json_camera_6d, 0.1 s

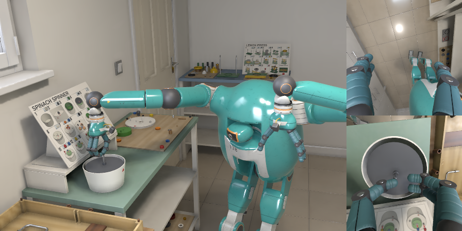R -304 165 1480, 4 97 24, -40 23 -89, 19, tips 0 -22 134, 12 14 130, -12 14 130. L 372 125 1224, 5 94 33, -80 -16 57, 126, tips 0 75 145, 12 -74 147, -12 -74 147. Base. Camera 775, -5 -94 -33
{"right": {"position": [-0.304, 0.165, 1.480], "rotation": [0.916, 0.057, -0.397, -0.399, 0.235, -0.886], "gripper": 0.019, "thumb": [0.000, -0.022, 0.134], "index": [0.012, 0.014, 0.130], "middle": [-0.012, 0.014, 0.130]}, "left": {"position": [0.372, 0.125, 1.224], "rotation": [-0.592, 0.297, -0.749, -0.804, -0.156, 0.573], "gripper": 0.126, "thumb": [0.000, 0.075, 0.145], "index": [0.012, -0.074, 0.147], "middle": [-0.012, -0.074, 0.147]}, "base": [0.000, 0.000, 0.000]}

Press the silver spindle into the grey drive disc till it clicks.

{"right": {"position": [-0.304, 0.157, 1.476], "rotation": [0.916, 0.054, -0.397, -0.399, 0.230, -0.888], "gripper": 0.019, "thumb": [0.000, -0.020, 0.133], "index": [0.012, 0.014, 0.130], "middle": [-0.012, 0.014, 0.130]}, "left": {"position": [0.372, 0.124, 1.224], "rotation": [-0.591, 0.296, -0.750, -0.805, -0.156, 0.573], "gripper": 0.126, "thumb": [0.000, 0.075, 0.145], "index": [0.012, -0.074, 0.147], "middle": [-0.012, -0.074, 0.147]}, "base": [0.000, 0.000, 0.000]}
